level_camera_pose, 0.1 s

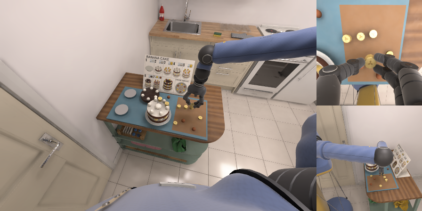R 235 669 552, 1 100 1, 95 0 -30, 19, tips 0 -21 176, 15 20 177, -15 21 178. Base. Head -8 51. Camera 1636, 0 78 62, 100 0 0
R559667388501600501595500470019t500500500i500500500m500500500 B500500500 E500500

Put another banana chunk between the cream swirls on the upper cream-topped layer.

R549662385501600500592499461004t500508498i500495499m500492498
